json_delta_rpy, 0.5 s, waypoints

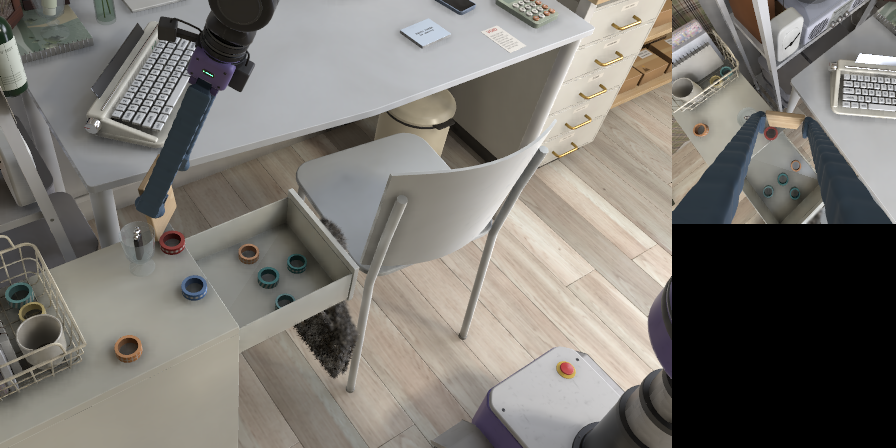R 727 688 73, 24 23 -94, 68 -73 0, 89. Camera -61 994 918, 50 -44 -75, -56 -82 11

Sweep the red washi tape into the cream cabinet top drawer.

{"arm": {"position": {"x": -40.2, "y": -15.9, "z": 1.2}, "rotation": {"roll": -1.5, "pitch": 1.8, "yaw": 8.0}, "grip": 0.42}}
